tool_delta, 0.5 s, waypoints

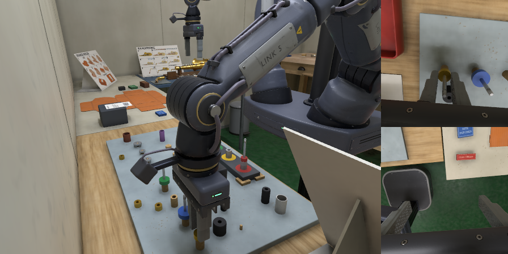R 11 88 1104, 0 100 0, -43 0 90, 110. L 6 313 317, 0 100 0, -43 0 90, 20. Base. Camera 1174, -1 37 93, 100 3 0

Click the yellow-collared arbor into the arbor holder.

R500501500 L500499494500500501480 B500499500
